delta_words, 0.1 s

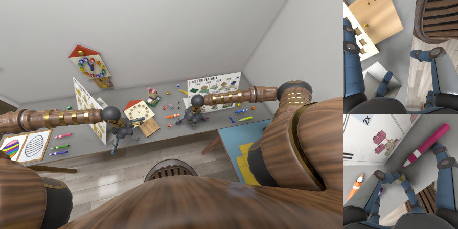R 156 836 404, 0 100 0, 13 0 -99, 11, tips 0 -16 178, 116 0 177, 0 14 178, -117 0 176. L -284 754 266, 0 100 0, 84 0 -55, 80, tips 0 49 179, 143 0 160, 0 -50 179, -146 0 158. Base. Camera 857, 0 87 49, 100 0 0

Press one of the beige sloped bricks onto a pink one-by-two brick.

R up 3 close 11t500507497i499500501m500489494r501500501 L right 0 close 1i504500496m500500500 B500500500
